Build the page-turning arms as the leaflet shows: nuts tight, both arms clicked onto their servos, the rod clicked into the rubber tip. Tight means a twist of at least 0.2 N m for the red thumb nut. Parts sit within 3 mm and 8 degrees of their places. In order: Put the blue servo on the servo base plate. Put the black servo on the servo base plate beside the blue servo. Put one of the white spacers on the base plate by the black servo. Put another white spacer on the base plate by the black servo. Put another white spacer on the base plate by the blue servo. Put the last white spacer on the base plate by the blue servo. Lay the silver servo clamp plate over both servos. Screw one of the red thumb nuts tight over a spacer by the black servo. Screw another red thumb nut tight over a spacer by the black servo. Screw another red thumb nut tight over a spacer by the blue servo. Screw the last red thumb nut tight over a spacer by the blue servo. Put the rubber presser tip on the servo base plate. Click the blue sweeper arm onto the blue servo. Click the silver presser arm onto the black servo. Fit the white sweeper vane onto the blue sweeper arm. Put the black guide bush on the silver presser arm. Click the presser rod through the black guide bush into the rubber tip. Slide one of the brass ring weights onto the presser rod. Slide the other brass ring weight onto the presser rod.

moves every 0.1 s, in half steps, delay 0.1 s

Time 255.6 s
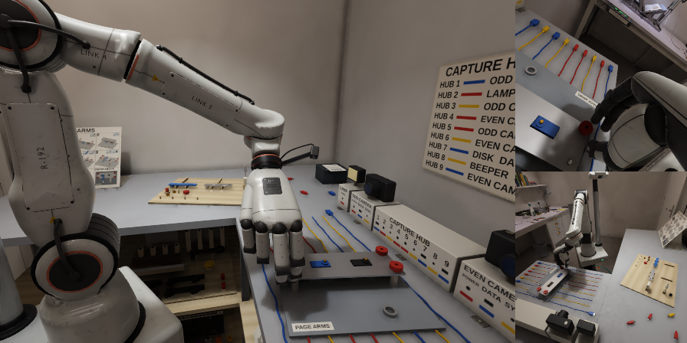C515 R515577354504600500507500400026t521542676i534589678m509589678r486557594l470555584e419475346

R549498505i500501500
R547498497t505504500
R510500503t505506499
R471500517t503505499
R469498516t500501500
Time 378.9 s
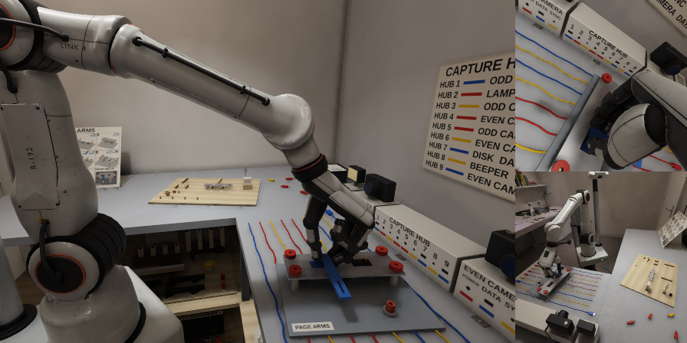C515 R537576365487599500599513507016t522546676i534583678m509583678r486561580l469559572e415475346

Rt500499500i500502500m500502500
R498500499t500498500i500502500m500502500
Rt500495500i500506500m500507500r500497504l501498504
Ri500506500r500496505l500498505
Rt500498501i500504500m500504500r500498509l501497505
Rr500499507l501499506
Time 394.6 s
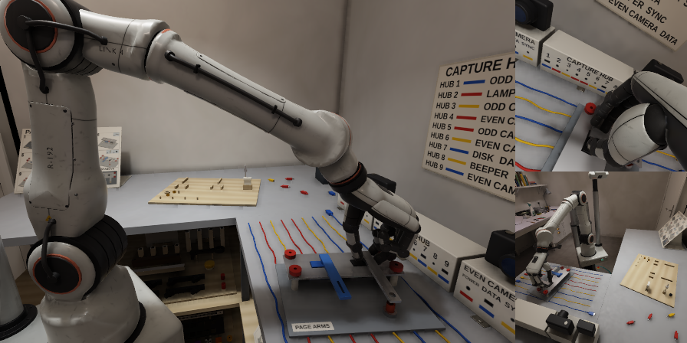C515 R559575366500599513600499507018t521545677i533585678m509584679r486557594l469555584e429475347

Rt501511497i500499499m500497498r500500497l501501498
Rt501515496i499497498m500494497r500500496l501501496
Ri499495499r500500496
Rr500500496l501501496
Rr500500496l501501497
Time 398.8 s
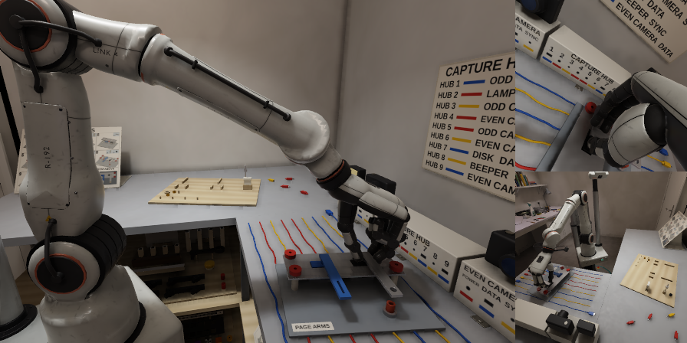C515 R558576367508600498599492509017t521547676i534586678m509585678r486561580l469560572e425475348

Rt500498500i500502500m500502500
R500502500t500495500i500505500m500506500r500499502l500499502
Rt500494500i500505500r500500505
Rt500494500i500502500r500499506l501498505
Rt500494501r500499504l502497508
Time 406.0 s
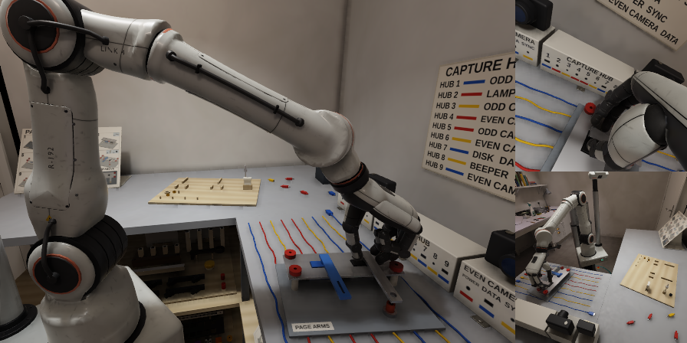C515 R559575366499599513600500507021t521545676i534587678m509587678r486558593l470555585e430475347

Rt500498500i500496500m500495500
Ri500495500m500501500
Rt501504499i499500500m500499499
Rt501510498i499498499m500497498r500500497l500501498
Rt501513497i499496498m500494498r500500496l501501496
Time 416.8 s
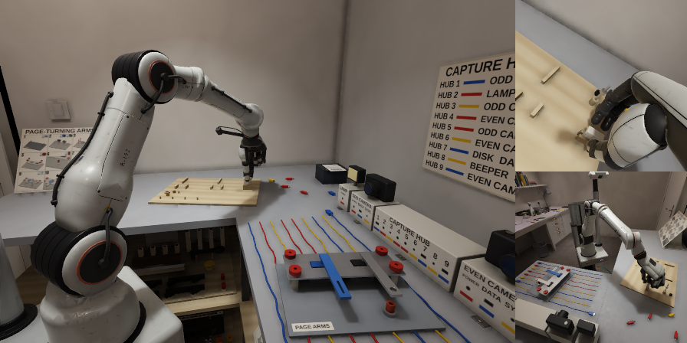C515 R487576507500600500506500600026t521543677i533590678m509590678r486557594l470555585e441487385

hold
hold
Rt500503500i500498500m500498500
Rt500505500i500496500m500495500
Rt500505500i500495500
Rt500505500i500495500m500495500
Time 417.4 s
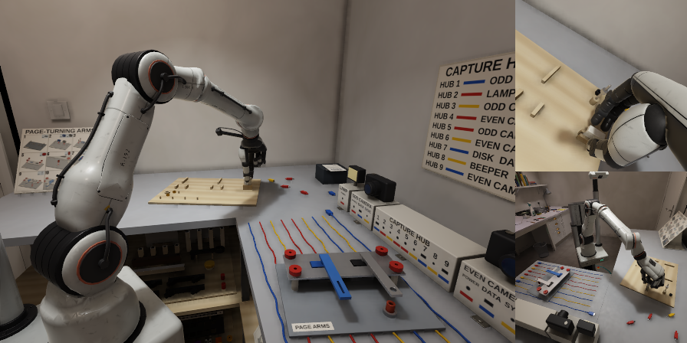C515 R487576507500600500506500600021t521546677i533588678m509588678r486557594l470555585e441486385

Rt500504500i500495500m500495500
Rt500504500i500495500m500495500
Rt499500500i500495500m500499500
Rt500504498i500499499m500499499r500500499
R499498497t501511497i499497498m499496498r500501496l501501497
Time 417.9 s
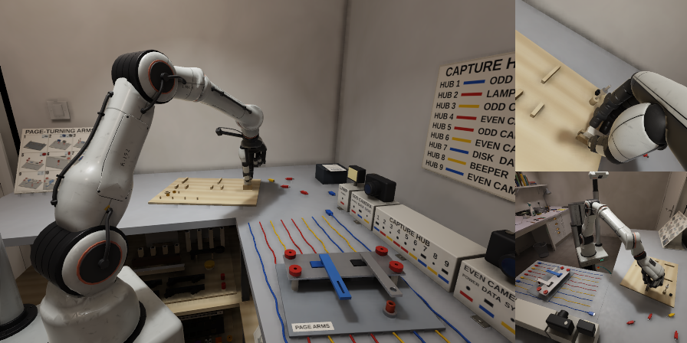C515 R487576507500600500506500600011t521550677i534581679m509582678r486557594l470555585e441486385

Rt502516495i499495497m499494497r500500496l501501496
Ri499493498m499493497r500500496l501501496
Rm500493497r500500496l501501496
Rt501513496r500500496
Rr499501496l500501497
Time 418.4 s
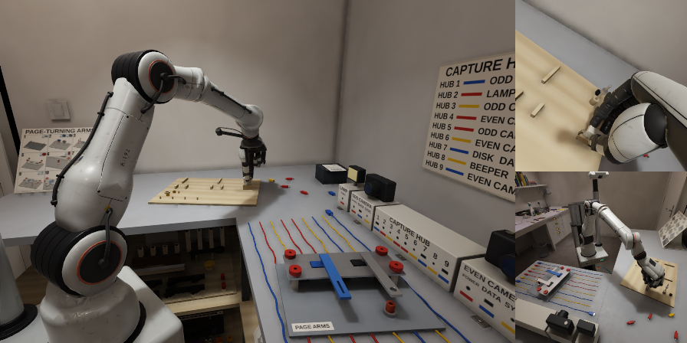C515 R487576507500600500506500600008t522553676i534582678m509582678r486557588l470557579e441486385

Rr499501496l500501497
R501494498
R501478498r500501496l500501497
R499460497
R500444496r500502497l500501497
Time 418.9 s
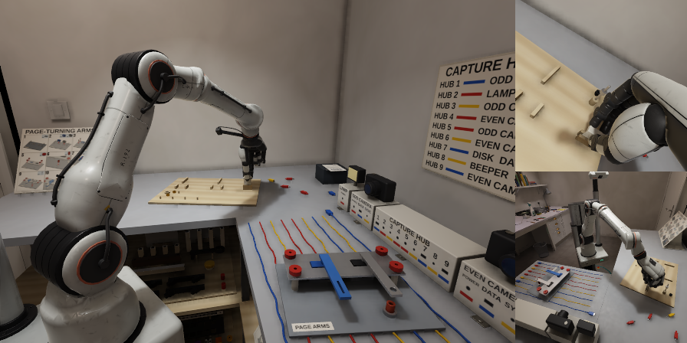C515 R487574507500600500506500600008t522552676i534582678m509582678r486558582l469558575e441486385

R503438490
R507432477500506500500
R512432459500510500500r499502499
R519440438500516500500
R526460419499520502500
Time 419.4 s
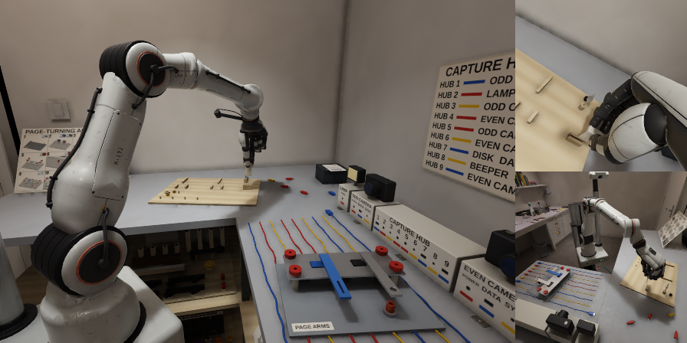C515 R489556501500600501511499599008t522552676i534582678m509582678r486561579l469559572e437481376

R530476403497524501500
R531490397498526499500
R532496393498526499500
R532498393497526501500
R532500393497526501500
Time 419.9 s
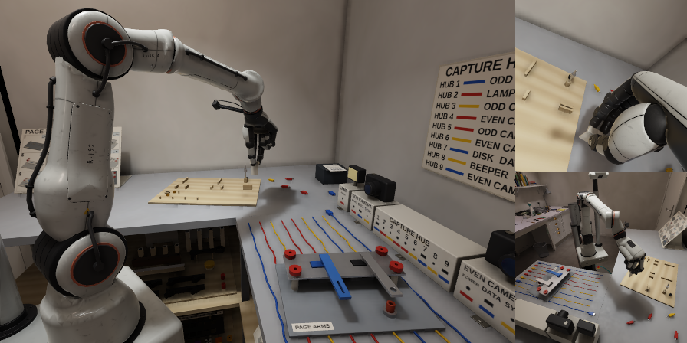C515 R496551477500600502532498595008t522552676i534582678m509582678r485561579l469559572e429476360

R532502393496526500500
R532500393496526500500
R532500393496526500500
R532500393496526498500
R533502391496526498500
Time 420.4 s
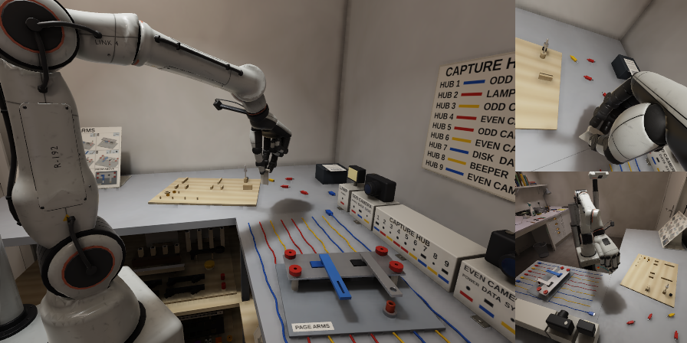C515 R506551449500600502554499584008t522552676i534582678m509582678r485561579l469559572e418475345

R532500393496526500500
R534500394496528500500i498492497
R534502394496528500500
R534502394496526500500
R534500394497526501500
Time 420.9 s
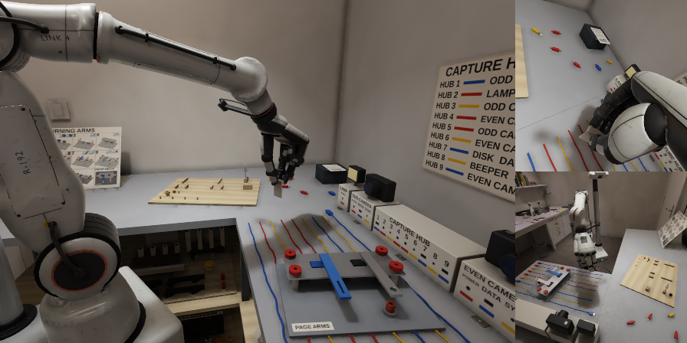C515 R515551420500600502574499567008t521552676i533581678m509582678r485561579l469559572e406476339

R534500394497526501500
R533500396496526500500
R532502393496528500500
R534502394496528500500
R534502394496526500500
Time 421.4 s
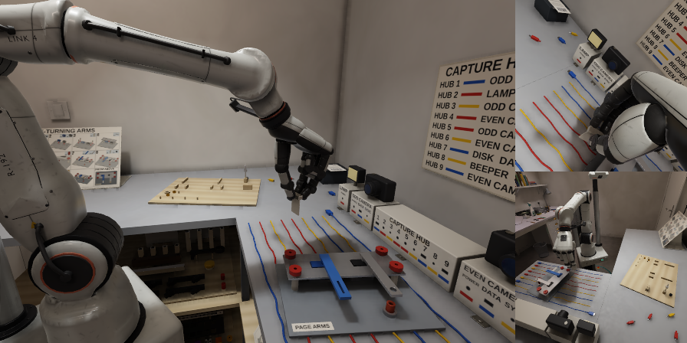C515 R524551391500600502588499547008t521552676i533581678m509582678r485561579l469559572e398478341

R534500394496526500500
R533500396496528500500
R534502398496526500500
R532506402496524500500
R528512411496524498500
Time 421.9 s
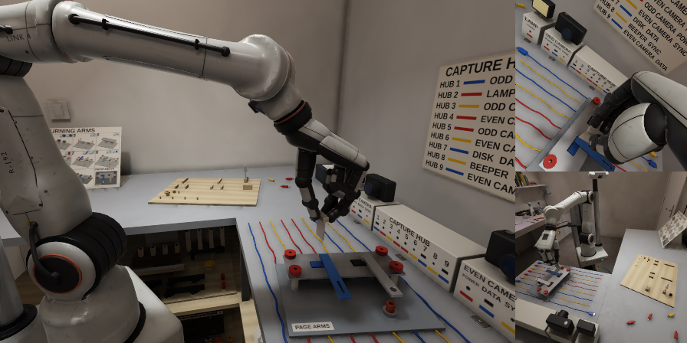C515 R533551362500600502597500523008t521552676i533581678m509582678r485561579l469559572e399477347

R524520422496520498500
R519530440496514500500
R514538460496510500500
R506526480
R501510494498502499500
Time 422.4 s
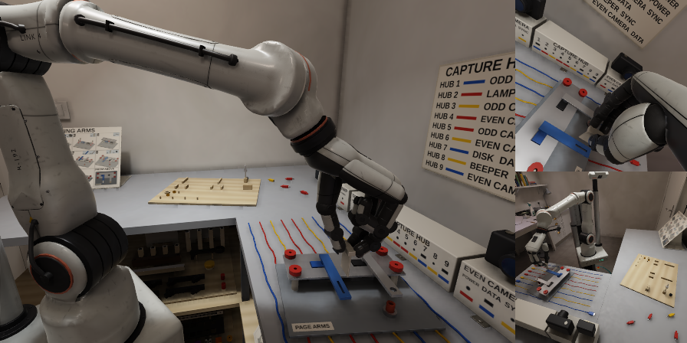C515 R539558344500600501600500507008t521552676i533581678m509582678r485561579l469559572e405476349

hold
hold
R499500502498500499500
hold
R497500501
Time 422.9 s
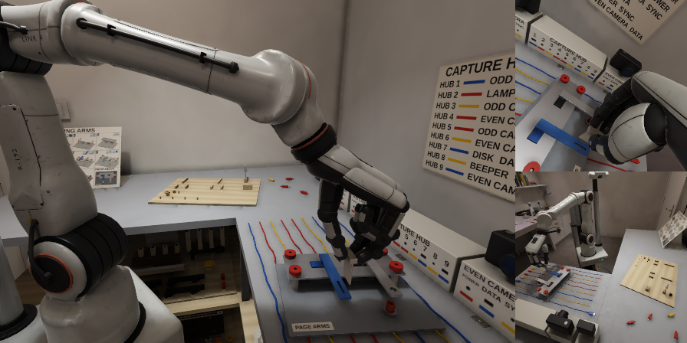C515 R539559343500600500600500506008t521552676i533581678m509582678r485561579l469559572e405476349

R491504500
R487508500
R485510499
R489508499
R496502500502500501500
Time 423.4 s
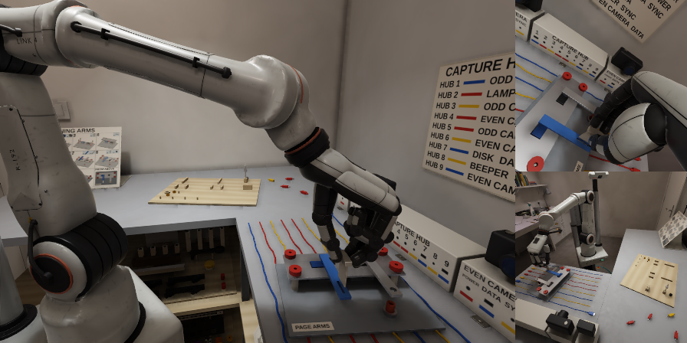C515 R537561343500600500600500506008t521552676i533581678m509582678r485561579l469559572e403476349

hold
hold
hold
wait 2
R497502501
hold
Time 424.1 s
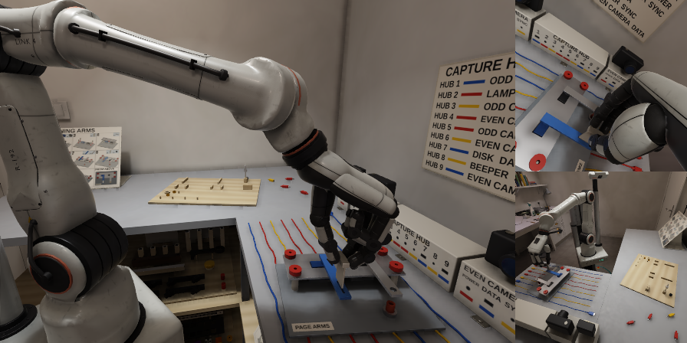C515 R536561343500600500600500506008t521552676i533581678m509582678r485561579l469559572e403476349

R499500502
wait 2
R500502500
R503504499
R504506497
R504506497
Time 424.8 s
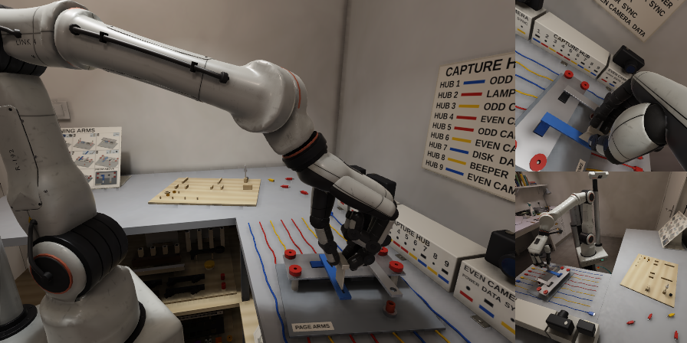C515 R537562343500600500600500506008t521552676i533581678m509582678r485561579l469559572e403476349

R503506499
R501504498
R500506500
R499508502
hold
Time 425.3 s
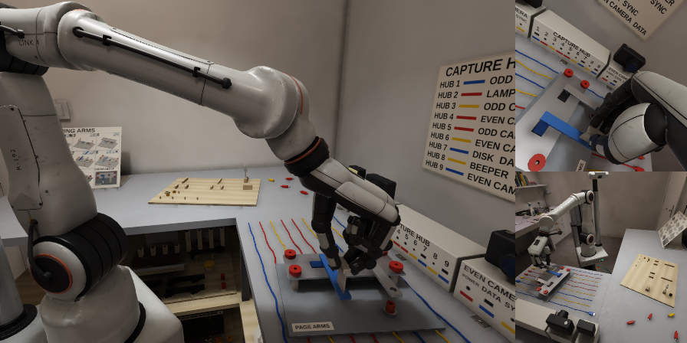C515 R537564343500600501600500506008t521552676i533581678m509582678r485561579l469559572e404476349

hold
hold
R500516500
R498532499
R498540499
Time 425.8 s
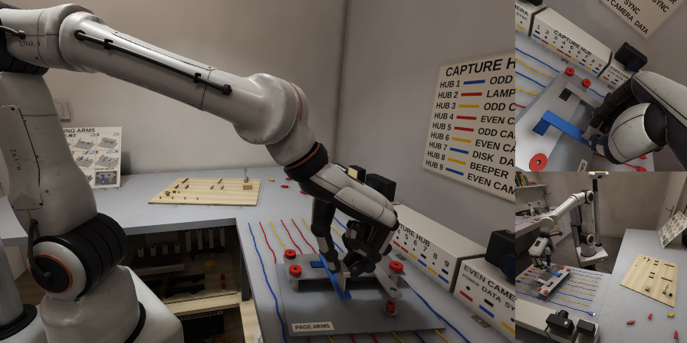C515 R537568343500600500600500507008t521552676i533581678m509582678r485561579l469559572e405476349

R500536500
R500524500
hold
hold
hold
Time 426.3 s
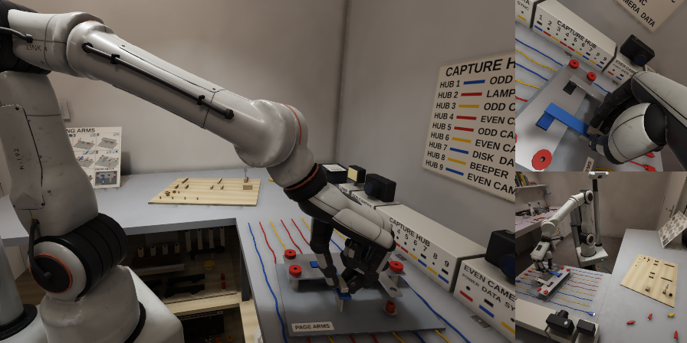C515 R537573343500600501600500506008t521552676i533581678m509582678r485561579l469559572e407476349

Rt501510497i499494498m499495498
Rt500503499i500498499m500498499
Rt500499500i500501500m500501500
Rt500499500i500501500
Rt500499500i500502500m500502500
Rt500498500i500502500m500502500
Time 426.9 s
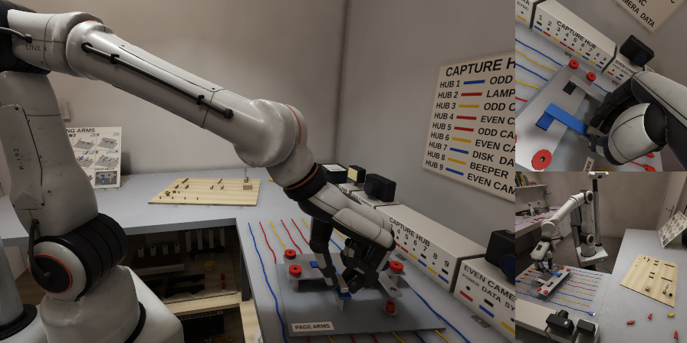C515 R537573343500600500600500506012t521550677i534583678m509583678r485561579l469559572e407476349

Rt500494500i500505500m500506500r500499502l500499502
Ri500505500m500505500
Rm500503500r500497508l500499506
Rr500498505l502496506
Rr501496506l502498507
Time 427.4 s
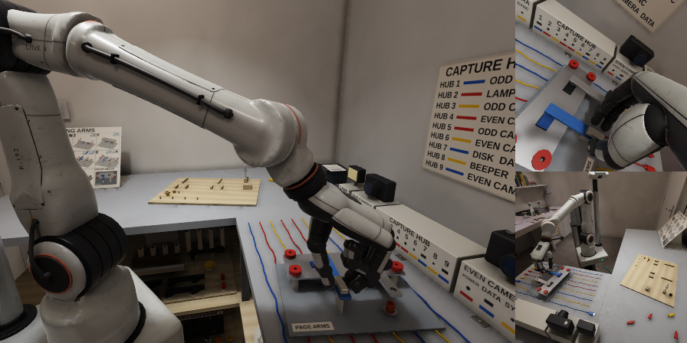C515 R537573343500600500600500506023t521544677i534589678m509589678r486559583l468558575e407476349

Rt500499500r501497505l501499506
hold
Rr500500502
Rr499501502l500500501
R500496500t500501500r499502503
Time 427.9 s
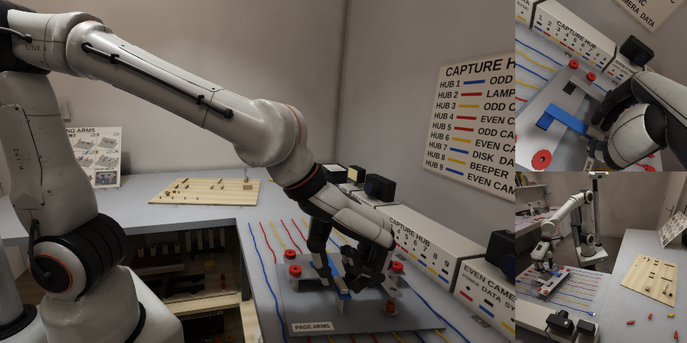C515 R537573343500600500600500506024t521544676i534589678m509589678r487555591l470556584e407476349

R500476500r500501502
R497454505r500501501
R493446528500494500500
R486452554500488500500l501500500
R480464575500484500500
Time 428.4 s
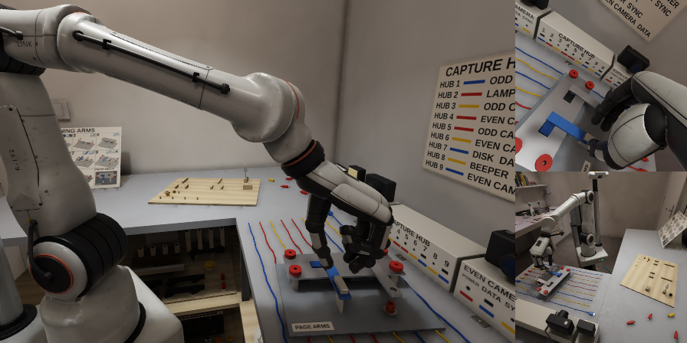C515 R536563347501600500600499509023t521545676i534589678m509589678r486557594l469556584e403476349

R476476591500480500500
R474484599499478502500
R472490603501478503500
R471492604504478502500
R471492604504476502500
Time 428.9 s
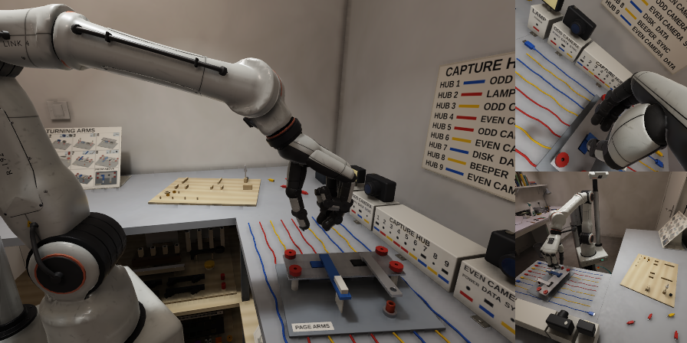C515 R529558372500600499596500528023t521545676i534589678m509589678r486557594l470556584e397478344

R471492604502476501500
R471494604503476499500
R471494604504478500500
R473492605504476502500
R473492605504476502500
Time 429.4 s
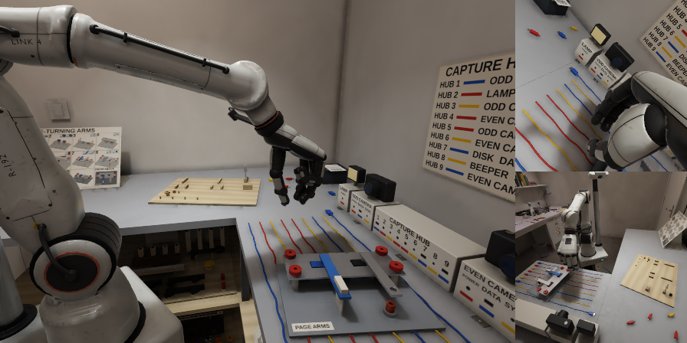C515 R520555404501600498587500550023t521545676i534589678m509589678r486557594l470556584e402477338

R471492604504478502500
R471494604504478502500
R471494604504476502500
R471492604504476502500
R467492600504478500500
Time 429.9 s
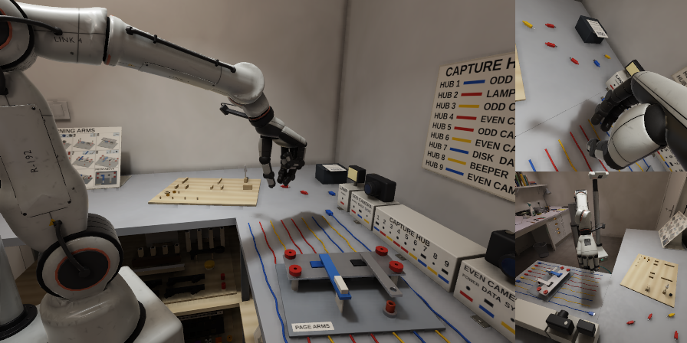C515 R513554429500600498575501566023t521545676i534589678m509589678r486557594l470556584e410476340

R440498573504488500500
R410502544
R395502529504502500500
R395502529502502501500
R394504531501502503500
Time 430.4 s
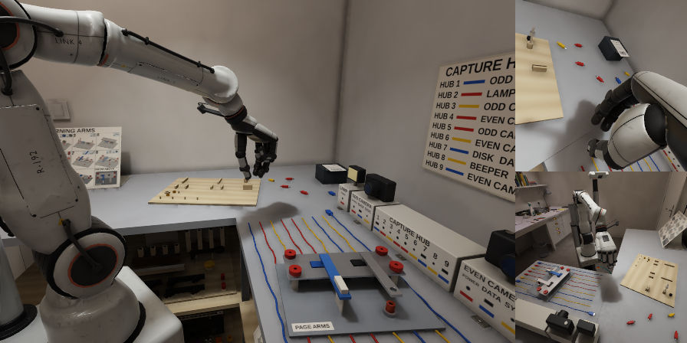C515 R492553445501600500571499570023t521545676i534589678m509589678r486557594l470556584e411476336

R403504531501502503500
R440502521
hold
R500500500
R501500498
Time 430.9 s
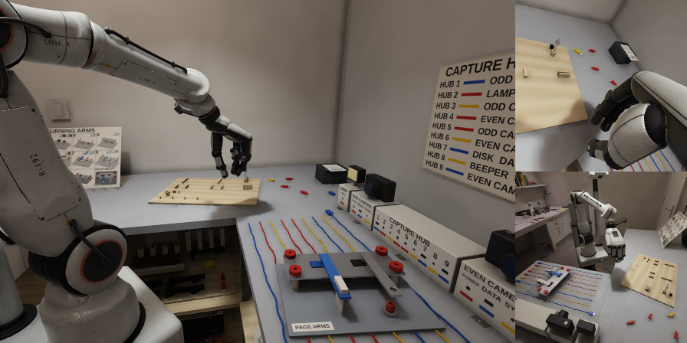C515 R476554451501600500572499569023t521545676i534589678m509589678r486557594l470556584e412477330

R493500501
R458502517
R420502533500502500500
R403502545498504499500
R402502551
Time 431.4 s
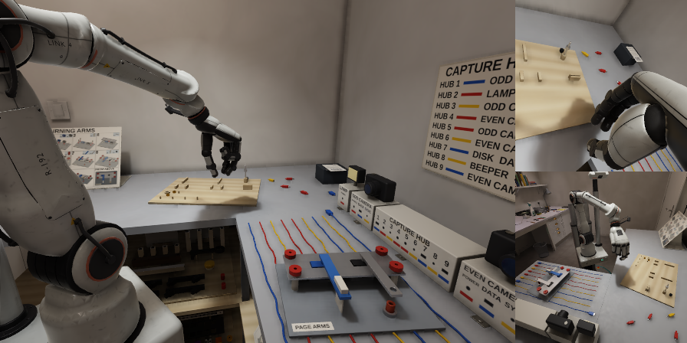C515 R464554456501600500573499569023t521545676i534589678m509589678r486557594l470556584e414477330

R408504556499502502500
R414504564501504503500
R425506576501504503500
R442506587
R470506597501502503500
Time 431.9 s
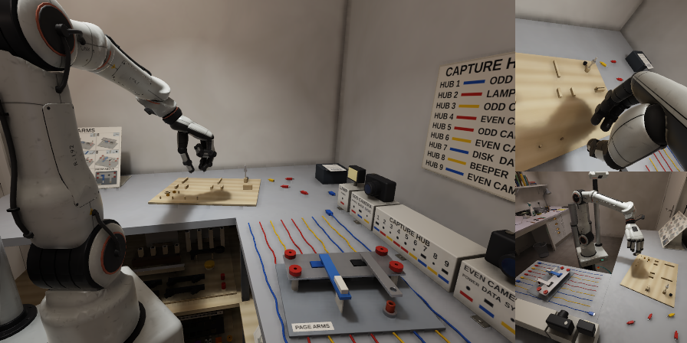C515 R440555474501600500575499566023t521545676i534589678m509589678r486557594l470556584e420475343

R500504601501504503500
R533502598501504503500
R556502592
R572502584504502500500
R579500579504502500500
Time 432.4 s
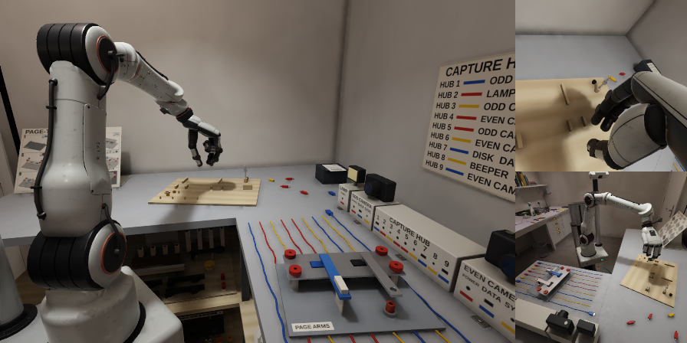C515 R445557500500600498577501564023t521545676i534589678m509589678r486557594l470556584e420478371

R581500575503502499500
R580502572503502499500
R579506570
R576508566505502498500
R568514560505504498500
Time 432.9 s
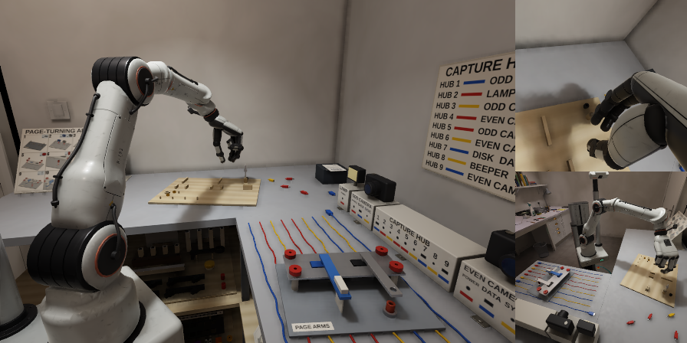C515 R466558521499600498578502562023t521545676i534589678m509589678r486557594l470556584e426488393

R562522554
R556532549
R549538541
R538544531
R528548521503502499500
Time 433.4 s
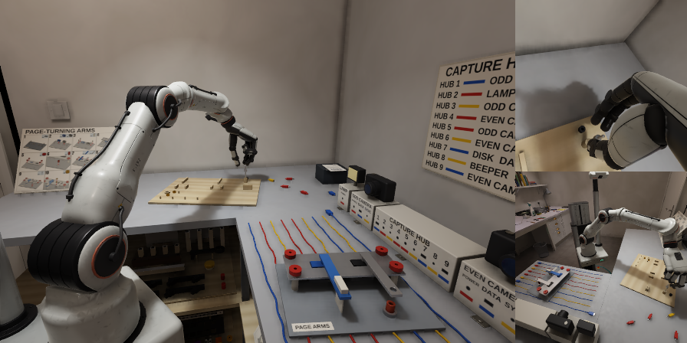C515 R480567535500600499579501561023t521545676i534589678m509589678r486557594l470556584e434501409

R517550511
R512544504
R507526499
hold
hold
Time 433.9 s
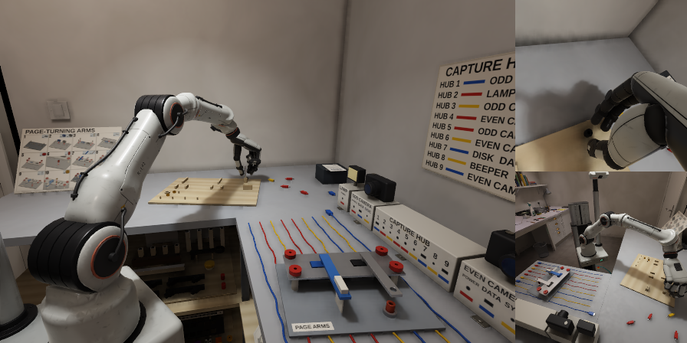C515 R483578538499600499580501560023t521545676i534589678m509589678r486557594l470556584e436506413

hold
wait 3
R500494496
hold
hold
hold
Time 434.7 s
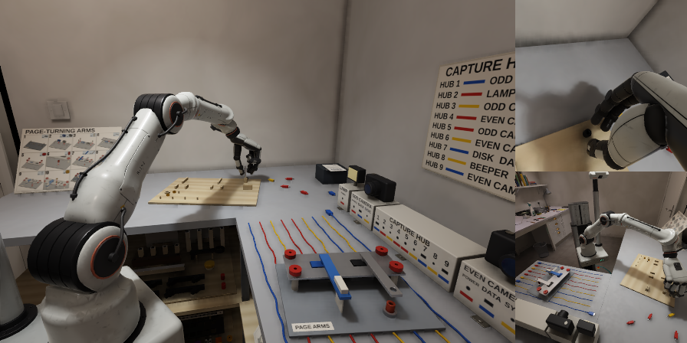C515 R483578537500600500580500560023t521545676i534589678m509589678r486557594l470556584e436506412

R499512506
R498526513
R500534509
R501528503
R499514497
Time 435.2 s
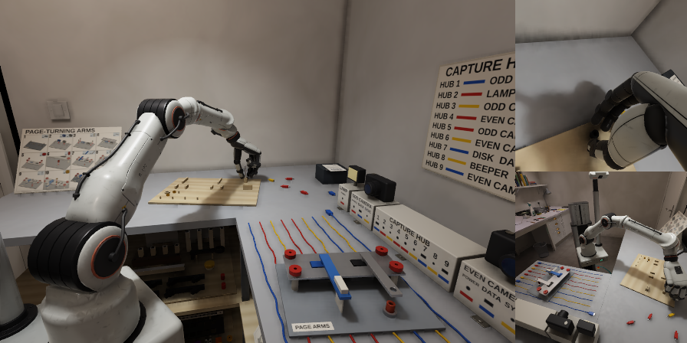C515 R483584540500600499580501560023t521545676i534589678m509589678r486557594l470556584e436509415

hold
hold
hold
Rt500502500i500498500m500497500
Rt500504500i500496500m500495500
Rt500504500i500496500m500495500
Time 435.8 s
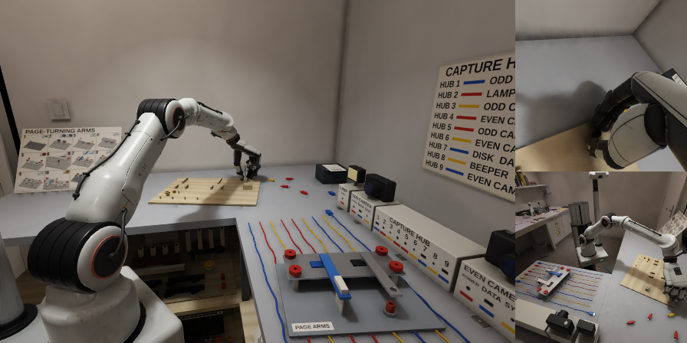C515 R483585540500600500580500560021t521546676i534588678m509588678r486557594l470556584e436509415

Rt500504500i500495500m500495500
Rt500504500i500495500m500495500
Rt500504500i500495500m500495500
Rt500504500i500495500m500495500
Rt500499500i500495500m500499500
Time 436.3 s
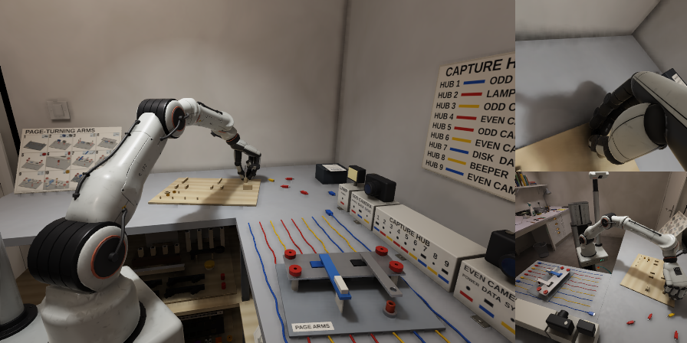C515 R483585540500600500580500560007t521551677i534580678m509580678r486557594l470556584e436509415

Rt500502499i500499499m500499499
Rt501507498i499499499m500497498r500500498l500500499
Rt501509497r500500496l501500496
Rt501508498i499498499r500500496
Ri499497499r500500496l501501496
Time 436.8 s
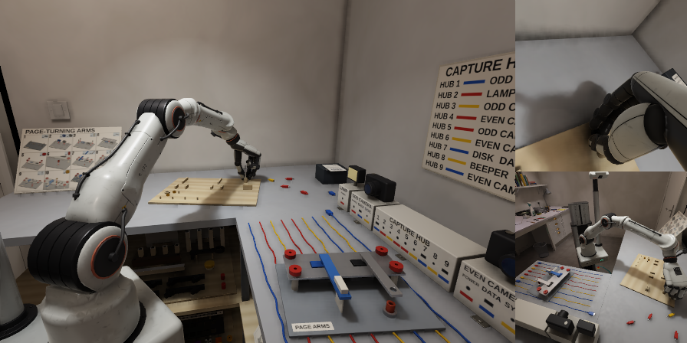C515 R483585540500600500580500560005t522553676i534580678m509579678r486557591l470556582e436509415

Ri499496499m499496499r500500496l501501496
Rr500501496
Rr500501496l500501497
Rr500501496l500501497
R501494498
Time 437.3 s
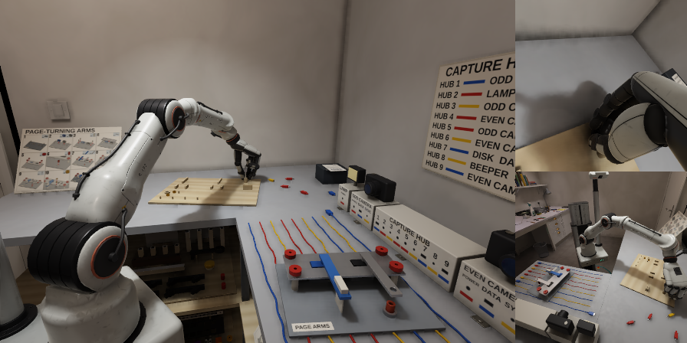C515 R483585540500600500580500560005t522553676i533579678m508578678r486557584l470558576e436509415

R501472498t500506498m500497498r499501497l500501497
R501448498
R500430496t500507498r499502498
R500426496
R501424494
